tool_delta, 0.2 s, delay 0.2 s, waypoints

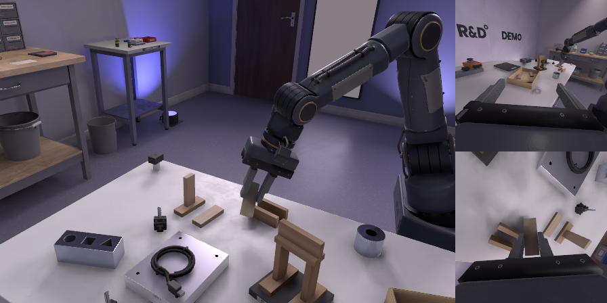R 67 420 659, -33 94 -2, -94 -33 -2, 27. L 777 308 391, -99 7 -9, -9 0 100, 110. Base. Camera 493, 1 43 90, 100 -3 0

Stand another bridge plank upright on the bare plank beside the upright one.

R499535504498480471494 L500501500500500500500 B500501500
